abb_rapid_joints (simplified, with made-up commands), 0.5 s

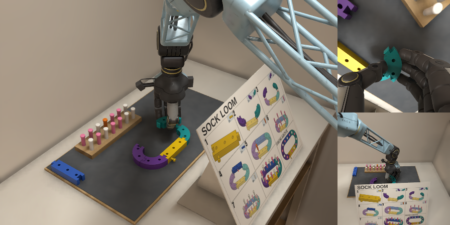R joints 2 60 -33 86 41 41 -5, 769 -319 62, 6 -6 -100, 69 -72 9, 25, tips 0 -23 175, 30 19 177, 0 25 179, -30 19 177. Torso joints 554. Base. Camera 205 522 823, 45 -67 -59, -82 -57 2
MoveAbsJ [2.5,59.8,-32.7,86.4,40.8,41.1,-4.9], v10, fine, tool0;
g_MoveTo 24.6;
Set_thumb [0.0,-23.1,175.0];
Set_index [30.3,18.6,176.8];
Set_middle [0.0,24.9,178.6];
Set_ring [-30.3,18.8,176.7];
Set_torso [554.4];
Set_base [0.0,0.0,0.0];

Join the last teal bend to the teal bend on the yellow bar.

MoveAbsJ [2.7,60.3,-32.4,86.2,41.0,40.8,-5.0], v20, fine, tool0;
g_MoveTo 10.1;
Set_thumb [0.0,-12.7,171.3];
Set_index [30.3,15.0,175.7];
Set_middle [0.0,12.3,175.1];
Set_ring [-30.3,16.3,176.0];
